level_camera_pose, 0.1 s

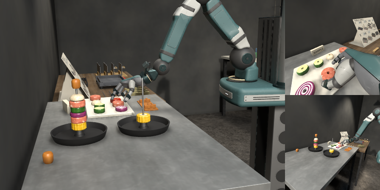R -111 305 1351, -47 67 -58, -77 0 63, 41, tips 15 8 124, 15 85 126, 6 43 74. Base. Camera 1200, -1 21 98, 100 3 0
R472576588453567442423500563041t500500500i500500500m500500500 B500500500

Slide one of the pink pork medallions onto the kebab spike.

R472580587453567442423500563041
